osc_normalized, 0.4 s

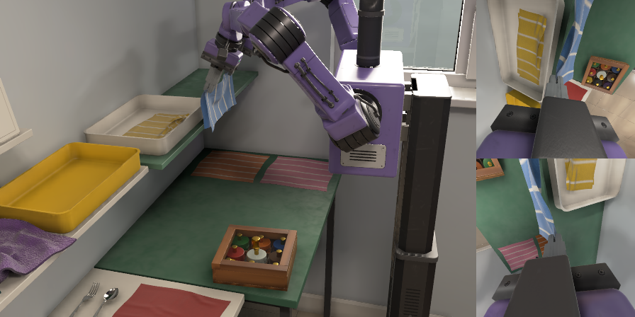R 459 -135 1266, 41 -2 -91, 91 -4 41, 2. L 467 49 1269, 42 -2 -91, -91 4 -42, 2. Base. Camera 25 1445 1709, 23 -88 -41, -97 -24 -3

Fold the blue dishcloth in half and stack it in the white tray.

[0.216, 0.168, 0.301, -0.005, -0.008, -0.037, 1.00, 0.233, 0.166, 0.298, -0.006, -0.012, -0.020, 1.00, 0.000, 0.000, 0.000]
